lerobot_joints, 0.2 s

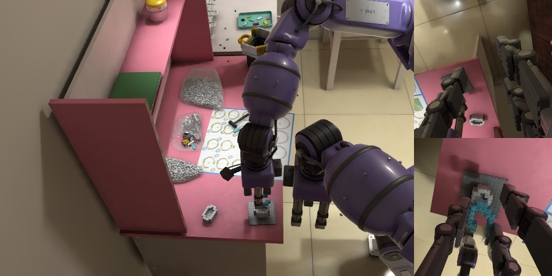R joints 149 23 -118 81 -56 58 67, 571 167 94, 1 -1 -100, 10 -100 1, 33. L joints 131 107 -83 131 107 -89 49, 448 280 221, 0 0 -100, 7 100 0, 44. Torso joints 291. Camera 530 787 1074, 16 -64 -75, -99 -11 -12
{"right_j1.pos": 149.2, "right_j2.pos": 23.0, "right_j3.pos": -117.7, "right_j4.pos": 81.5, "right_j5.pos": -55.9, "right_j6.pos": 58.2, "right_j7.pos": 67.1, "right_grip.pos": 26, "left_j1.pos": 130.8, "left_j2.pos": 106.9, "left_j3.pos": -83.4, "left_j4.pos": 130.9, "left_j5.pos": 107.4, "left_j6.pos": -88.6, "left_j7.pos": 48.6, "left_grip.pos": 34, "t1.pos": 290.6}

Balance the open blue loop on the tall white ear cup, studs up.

{"right_j1.pos": 149.1, "right_j2.pos": 23.1, "right_j3.pos": -117.6, "right_j4.pos": 81.5, "right_j5.pos": -56.0, "right_j6.pos": 58.0, "right_j7.pos": 66.9, "right_grip.pos": 24, "left_j1.pos": 130.8, "left_j2.pos": 107.0, "left_j3.pos": -83.4, "left_j4.pos": 130.9, "left_j5.pos": 107.4, "left_j6.pos": -88.6, "left_j7.pos": 48.5, "left_grip.pos": 34, "t1.pos": 290.7}
